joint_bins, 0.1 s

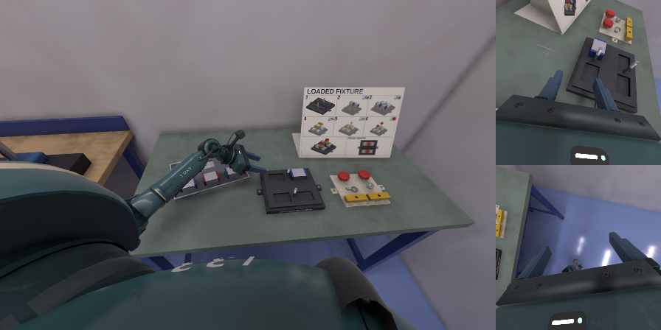R joints 117 -2 71 142 84 90 -112, 178 -486 340, 39 -25 -89, -55 -83 0, 110. L joints 19 31 -16 87 -105 55 -50, 561 199 81, 53 -65 -54, -77 -63 0, 58. Torso joints 485. Base. Head 25 46. Camera 102 34 574, 63 30 -72, 42 -91 0

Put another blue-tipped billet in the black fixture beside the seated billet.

128 128 128 128 128 128 128 255 120 136 135 130 135 127 125 134 128 128 128 128 128 128
